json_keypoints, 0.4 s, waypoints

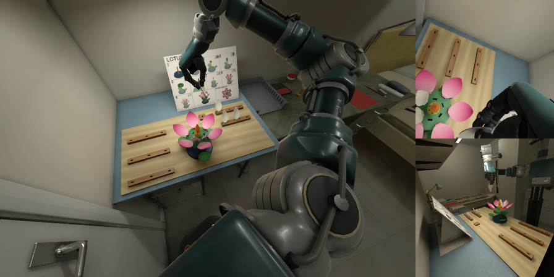R 468 -285 336, -15 -23 -96, 63 73 -27, 0, tips 14 40 124, 24 51 125, 6 52 125, -10 42 56, -22 42 51. Base. Head -37 55. Camera 110 -49 623, 45 -34 -82, -61 -79 0
{"arm": {"points": [486.0, -257.8, 451.2, 461.5, -292.5, 338.6, 474.0, -277.9, 333.1], "thumb": [14.4, 39.9, 123.7], "index": [23.7, 50.7, 125.2], "middle": [5.7, 52.4, 124.6], "ring": [-10.1, 42.3, 56.0], "little": [-22.1, 42.2, 50.9]}, "base": [0.0, 0.0, 0.000], "head": [-0.653, 0.963]}

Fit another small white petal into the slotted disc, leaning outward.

{"arm": {"points": [450.1, -174.1, 401.1, 438.6, -211.3, 287.2, 445.4, -193.1, 282.3], "thumb": [16.0, 52.5, 119.0], "index": [22.1, 44.8, 123.0], "middle": [5.8, 48.6, 122.3], "ring": [-10.6, 41.8, 56.6], "little": [-21.7, 42.2, 50.7]}, "head": [-0.650, 0.962]}
